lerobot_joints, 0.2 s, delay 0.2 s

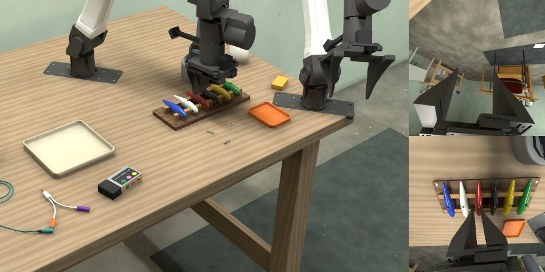R joints 71 24 89 65 90 10, 165 27 61, 2 4 -100, -88 48 0, 15. L joints -24 -37 125 54 82 -5, 268 370 165, 61 12 -78, -26 96 -6, 75. Camera 1527 302 886, -81 -15 -57, -21 98 3
{"right_j1.pos": 71.0, "right_j2.pos": 24.1, "right_j3.pos": 88.5, "right_j4.pos": 65.1, "right_j5.pos": 90.2, "right_j6.pos": 9.6, "right_grip.pos": 19, "left_j1.pos": -23.9, "left_j2.pos": -37.0, "left_j3.pos": 125.2, "left_j4.pos": 54.0, "left_j5.pos": 81.9, "left_j6.pos": -4.5, "left_grip.pos": 100}

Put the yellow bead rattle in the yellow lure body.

{"right_j1.pos": 71.4, "right_j2.pos": 25.3, "right_j3.pos": 88.4, "right_j4.pos": 64.3, "right_j5.pos": 89.9, "right_j6.pos": 10.1, "right_grip.pos": 19, "left_j1.pos": -23.9, "left_j2.pos": -37.0, "left_j3.pos": 125.2, "left_j4.pos": 54.0, "left_j5.pos": 81.9, "left_j6.pos": -4.5, "left_grip.pos": 100}
